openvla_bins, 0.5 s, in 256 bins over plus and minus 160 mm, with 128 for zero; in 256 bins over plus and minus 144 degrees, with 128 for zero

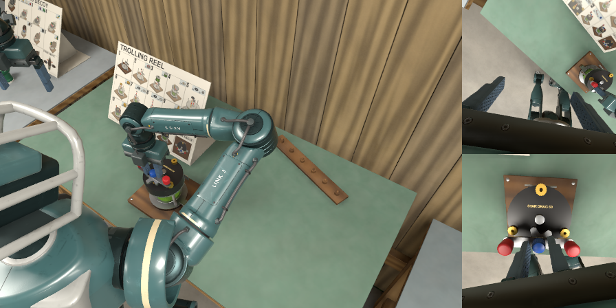R -220 49 1028, 3 64 77, 94 24 -24, 29. L -517 -174 919, 3 65 76, 99 6 -10, 110. Base. Camera 990, -3 -64 -77

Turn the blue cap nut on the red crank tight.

128 128 128 126 93 87 67 128 128 128 128 128 128 255 128 128 128
